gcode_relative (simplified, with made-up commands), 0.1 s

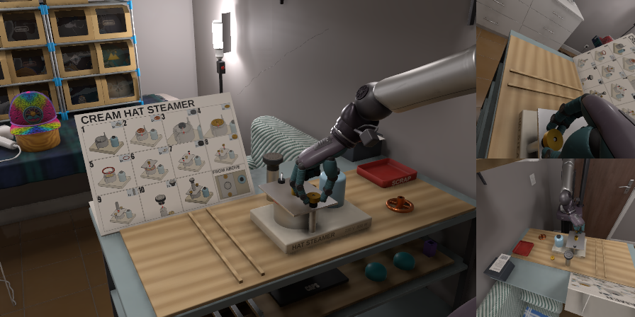R 474 125 128, 0 -1 -100, 57 82 -1, 21, tips 16 29 124, 24 64 125, 6 66 125, -10 42 56, -22 42 51. Base. Camera -161 690 586, 79 -47 -40, -52 -85 -2

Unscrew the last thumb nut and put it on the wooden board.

G91 G1 X0.5 Y-0.3 Z0.6 A0.1 B0.1 C11.2 S6.2
